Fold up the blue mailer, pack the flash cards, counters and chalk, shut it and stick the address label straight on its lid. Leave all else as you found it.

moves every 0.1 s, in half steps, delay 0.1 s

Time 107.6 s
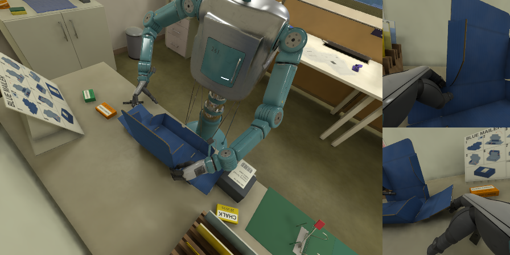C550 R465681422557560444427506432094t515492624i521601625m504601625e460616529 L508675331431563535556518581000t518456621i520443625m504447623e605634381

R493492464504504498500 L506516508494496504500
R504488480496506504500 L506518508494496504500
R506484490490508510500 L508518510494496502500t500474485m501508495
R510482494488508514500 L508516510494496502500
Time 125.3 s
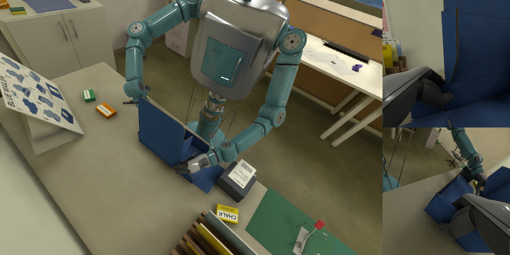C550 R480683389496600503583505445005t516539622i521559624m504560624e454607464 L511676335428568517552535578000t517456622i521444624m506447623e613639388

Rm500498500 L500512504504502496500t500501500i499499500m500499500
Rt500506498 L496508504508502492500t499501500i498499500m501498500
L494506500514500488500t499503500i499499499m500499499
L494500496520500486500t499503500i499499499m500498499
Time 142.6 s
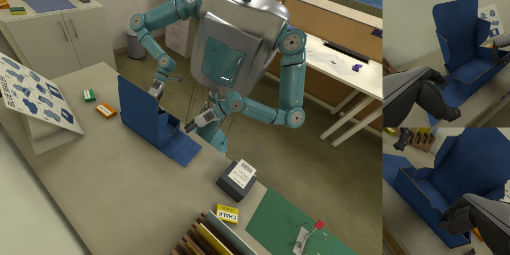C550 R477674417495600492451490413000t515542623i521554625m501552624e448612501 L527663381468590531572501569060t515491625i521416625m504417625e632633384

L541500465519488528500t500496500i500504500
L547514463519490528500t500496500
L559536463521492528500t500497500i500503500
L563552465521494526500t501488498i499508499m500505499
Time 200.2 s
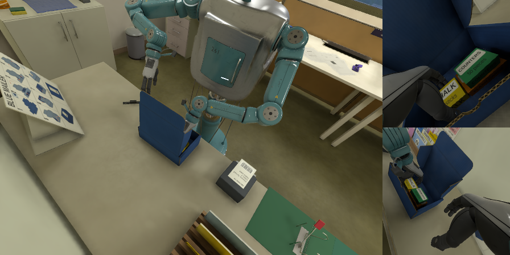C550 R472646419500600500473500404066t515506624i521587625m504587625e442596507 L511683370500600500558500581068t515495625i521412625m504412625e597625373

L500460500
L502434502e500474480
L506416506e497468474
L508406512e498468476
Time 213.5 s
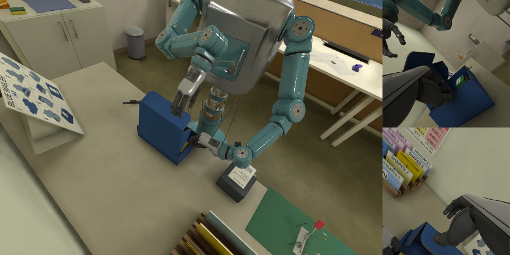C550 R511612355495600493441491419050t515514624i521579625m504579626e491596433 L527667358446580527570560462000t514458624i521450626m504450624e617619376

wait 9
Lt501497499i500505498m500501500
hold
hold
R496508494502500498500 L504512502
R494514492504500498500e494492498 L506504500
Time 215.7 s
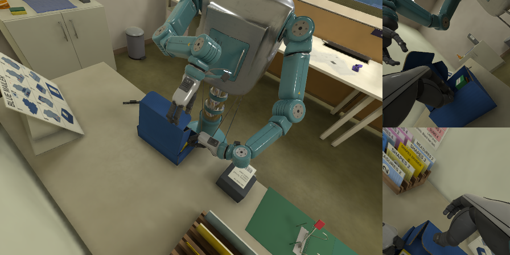C550 R508618352500600500441500419050t515514624i521579625m504579626e488593433 L526666358448581527571559462000t514460624i522452625m504451624e617619375

R496510494 L500528502t502485495i498508497
Lt503485495m501504499
Li499508496
L498526502502500496500t504484493i499510495m501505498
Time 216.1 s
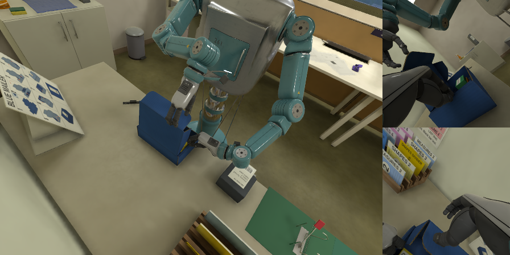C550 R508620352501600501441501419050t515514624i521579625m504579626e487592432 L526666358447580527570560461000t513457624i520451625m504450624e616619376

Lt504483493i499512494m500506498
Li498513494m500507498
R498506498502500498500 L500524504500500496500t503490496i499510496m500505499
R502524502510500494500e496492498 Lt503495499i500507498m500504501
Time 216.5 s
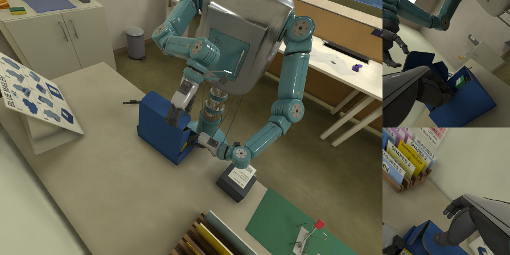C550 R508620352501600501441501419050t515514624i521579625m504579626e487592432 L526666358447580528570560462000t513456623i519450625m504449624e616619376

R508546510518500488500e492486498 Lt503496499i502507498m500503501
R519562526524500484500e488490500 Lt503495499i501506498
R527572537522500484500e486496504 Lt503493498m500503500
R525576536506500496500e480512514 Lt503492497i499506497
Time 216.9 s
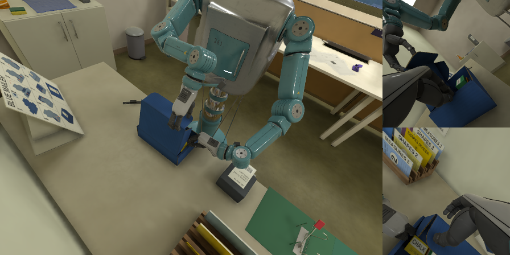C550 R511629356510599514442517420050t515514624i521579625m504579626e486590432 L526666358447580528570560462000t513457624i521451625m504450624e616619376

R519572528488500508500e480530522 Lt503493498i499505498
R516562524478500514500
R514548520476500516500 Lt503490496i499506497m501504499
R514538518476500516500t500501501
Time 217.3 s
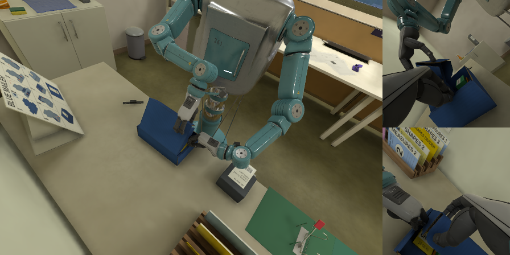C550 R516643362504600506441507419051t515513624i521579625m504579626e482595436 L526666358447580528570560462000t513457624i521451625m504450624e616619376

R514534518476500516500t500502501 Lt503488496i499508497
R512532518476500516500 L500526504t504486495i499509496m500505499
R510532518476500518500t501504500 Lt504485494i499510495
R510532516478502516500t501504500 Lt504484493m500506498
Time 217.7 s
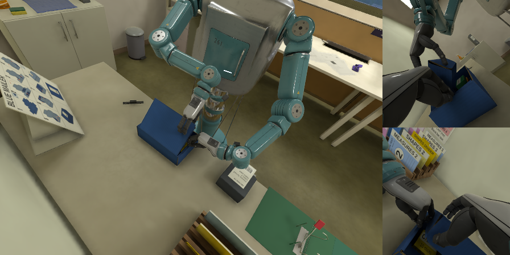C550 R518649366492599489442487420052t515512625i521579625m504579626e482601440 L526666358447580528570560462000t513457624i520451625m504450624e616619376

R510528512480500514500t501504500 Lt504483493i499511495
R506518506486500508500 Lt505482493m501507498
Rm500499499 Lt505482493i500513494
R498508498t501503499 Lt505481492i500514493m501508497
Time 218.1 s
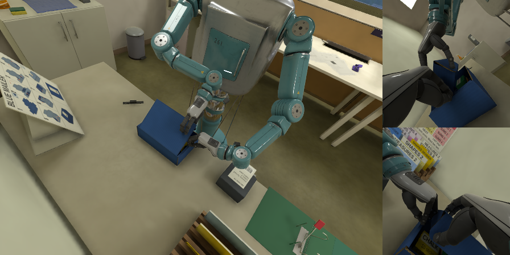C550 R520652368484596477443472423052t515514625i521581625m504581626e483606442 L526666358446580528570560462000t512456623i519450625m504449624e616619376

Rm501497499 Lt505481491i499515493
Rm501499500 Li494515493m500509497
R500506498500500502500t500506500i500496500m500498500 Lt504481491i494516493
R502512502494500506500t500507500i500495500m500497500 Lt505480490i497517492m501510496
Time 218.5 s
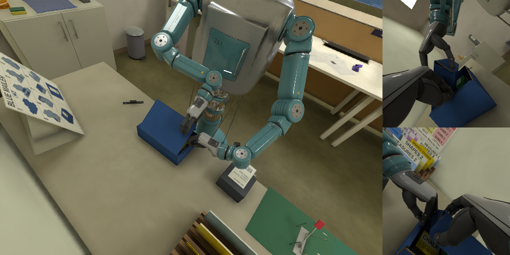C550 R520653368484596477443472423052t515514624i521581625m504581625e483606442 L526666358446580528570561462000t513454623i522451625m504449624e616619376

R504520504488500508500 Lt505479490i497517492m501510496
R504526508484500510500t501505500 Lt505483493i499513494m501508497
R504528508484500512500 Lt506482492i499513494m500509496
R504528504484500512500
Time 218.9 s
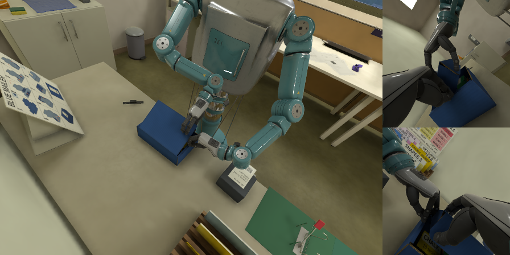C550 R521656370477592469445462426051t515515624i521581626m504581625e485608443 L526666358446579528570561462000t511454623i519452625m504448625e616619376

R504526504486500510500 Lt507480491i501514493m501510496
R508524508498500500500 Lt507479490
R510518512510500492500 Lt507478489i500515492m501510495
R512514514516500488500 Lt507479490m501510496
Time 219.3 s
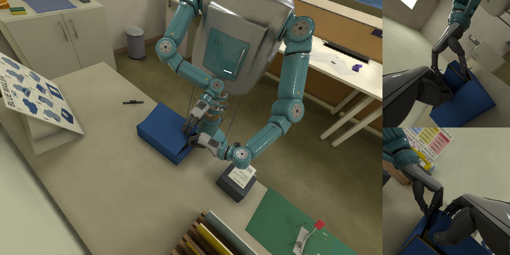C550 R522660372474589464447455428051t515515625i521581626m504582625e487612445 L526666358446579528570561462000t511454622i519452624m503449625e616619376

R510514512518500488500m500494499 Lt505488494i501509496m501506498
R506510506518500488500 Lt504496498i501506498m501503500
R502508502516500488500t500504499i500495499 Lt502504500i501501500m501500501
R500506500516500490500m500497500
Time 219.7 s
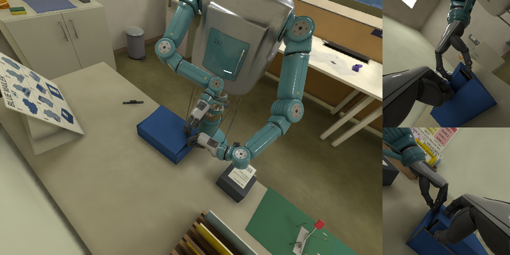C550 R524662374481595475443469424044t516520624i521578626m504580625e487613446 L525667358447580528570560462000t513454622i523451625m503450625e615619376

R500506498516500490500t499494500i500502500m500500501
R498508498514500490500 Lm500501500
R498506500512500490500i500504501
Rm500501500
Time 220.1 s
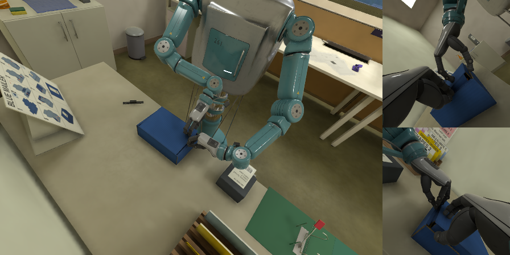C550 R525664375489598485442481421047t515516624i521579625m504579626e486612446 L525667358447580528570560462000t513457622i523451625m503449625e615619376

R498502498
Ri500499499
Ri500499500 L498502498500500500500m500502500
hold
L498502500
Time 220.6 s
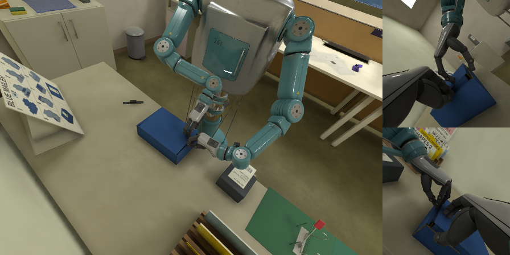C550 R525664375490599487441484421050t515515624i521579625m504580625e486612446 L525667357447580528570560462000t513457622i522451625m503450625e615619376

R500500500 Lm501501500
hold
hold
R500502502 L502516504500500496500
R502504502502500498500 L504526506m500502499
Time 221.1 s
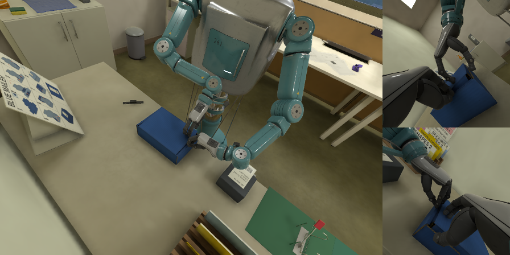C550 R525664375490599487441484421050t515515624i521579626m504580625e486612446 L525667357447580528570560462000t513458622i522452625m504450626e615619376

R502506502506500496500 L504528508
R500510500508500494500m500499500
R500512498508500494500m500498500 L504526506500502494500
R500512498508500494500
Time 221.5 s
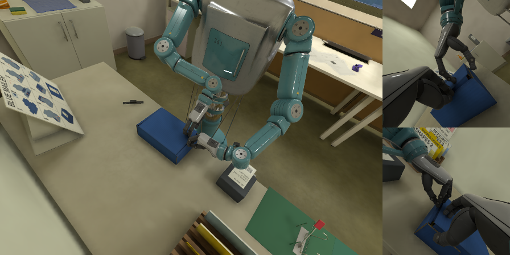C550 R525665375493599490441487420050t515515624i521579626m504581625e486612446 L525667358446580527570560462000t513457622i522451625m503448626e615619376

R500516498506498496500m500497499
R500518500504500498500
R498514500502500498500
Rm500500501 Lm501504499
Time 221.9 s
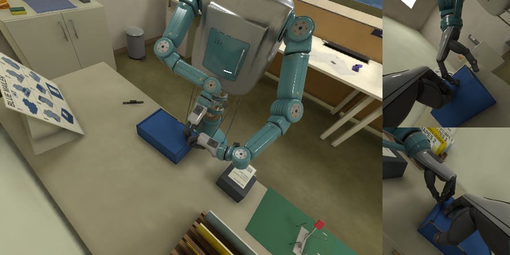C550 R525667376495600494441492420049t515515624i521579626m504579625e487613446 L525667357447580528570560462000t513457622i522450626m503448626e615619376

Ri500500499
hold
Rm500501500 L502526508
Lt501499500
R498504500m500502500
R498482502i500500501m500502501 Li499503499
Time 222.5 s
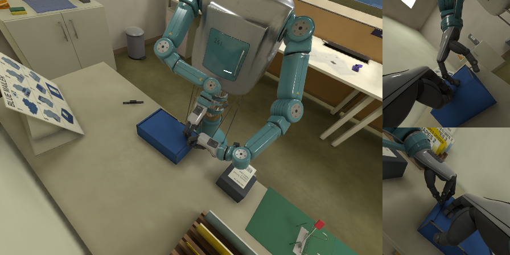C550 R525667376496600493441492420049t515515624i521579625m504578624e486613446 L525667357447580527570560462000t513457622i523450626m504448626e615619376

R492458504500498500500t500503500i500498501m500499501 L504524508
R472444521494490504500t500505500i500496500m500496500e450478513 L502514508
R451448541490484506500i500495500m500495500e421476534 L502500508
R435454553486480508500t500504500i500495500m500495500e407474554 L504472506t502499500
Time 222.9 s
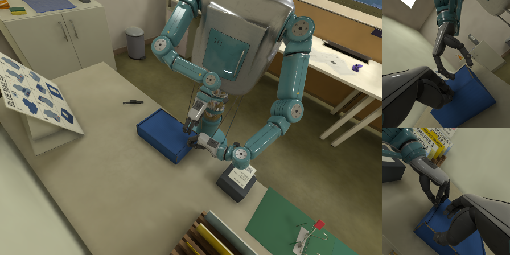C550 R523660377495600492444490418047t515516624i521578626m504578625e482611447 L525667358447580527570560462000t513457622i522450626m504448626e615619376

R433456557486476508500i500498500m500499500e405472568 L504446502500496494500
R433458559486476508500t501515497i500490498m500495499e410466578 L514436496496486488500i499500500m500502499
R439462555486478508500t501500500i500499500m500499500e422466580 L526444493494478482500t501498500i500500499
R461476535t501511498i500492499m500495499 L532452493494474480500i500500499
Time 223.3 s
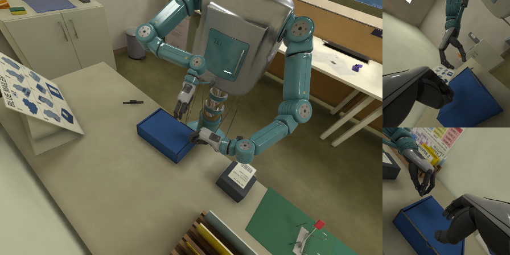C550 R509651389491598480458479412036t515522624i521573625m504574625e462605461 L527658358451584524575555464000t513458623i522451625m504450626e624616373

R486492512498496502500t499494502i500503501m500500501 L530456493494474480500i500501500
Rt499496501 L528462491494476480500
R500502498500500500500 L524468494494478484500
Rt500497500 L514480498498486490500
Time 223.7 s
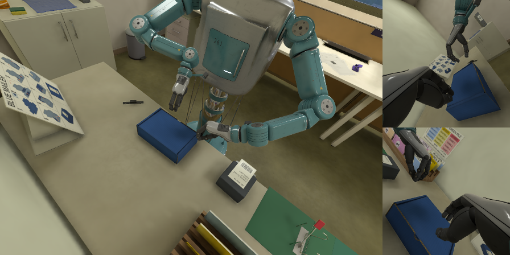C550 R504647393490597476464474410032t515524624i521570625m504572625e456602467 L534649356460591511588541476000t513457623i522450626m504450626e638606370

hold
L500500500500500500500
hold
hold
